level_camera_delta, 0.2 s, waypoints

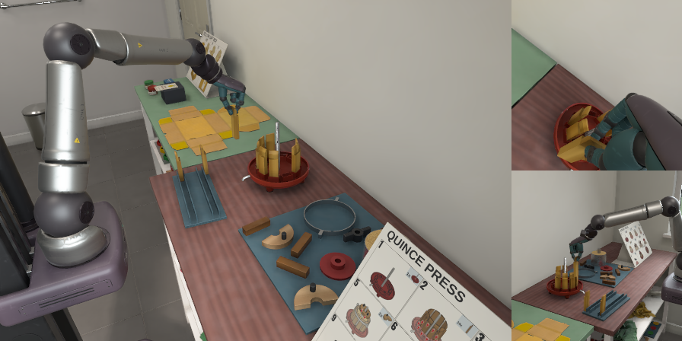R -96 480 1139, 0 100 0, 92 0 40, 0, tips 15 38 124, 16 55 125, 7 45 63, -10 42 57, -22 42 51. Base. Camera 736, -3 53 85, 100 5 0

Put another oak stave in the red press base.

R561481511501492499500t501513495i502488495m500499501r500502499l500500499 B500500500
